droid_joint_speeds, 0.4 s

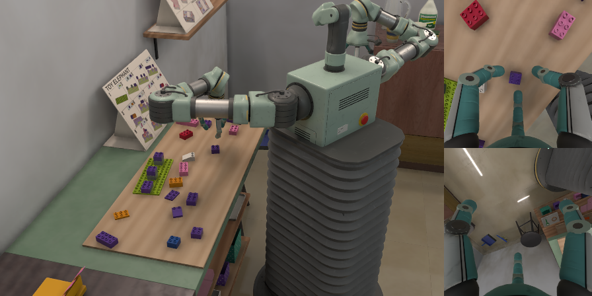R joints 122 90 -88 130 -133 154 91, 261 -429 239, 0 0 -100, 37 93 0, 142, tips 0 -82 147, 71 41 147, -71 41 147. L joints 93 54 -94 134 -131 95 -31, 411 199 99, 22 -10 -97, 8 -99 12, 54, tips 0 35 147, 30 -17 146, -30 -18 146. Torso joints 347. Base. Camera -963 1225 1056, 68 -52 -52, -62 -78 -3

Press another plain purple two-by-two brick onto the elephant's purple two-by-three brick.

[0.00, 0.00, 0.00, 0.00, 0.00, 0.00, 0.00, 0.00, 0.000, 0.000, 0.000, 0.000, 0.000, 0.000, 0.000, 0.000, 0.000, -0.12, -0.14, 0.09, -0.21, 0.05, 0.38, 0.88, 0.69, 0.000, -0.004, -0.001, -0.004, 0.001, -0.001, 0.004, 0.002, -0.001, 0.000, 0.000, 0.000, 0.000]
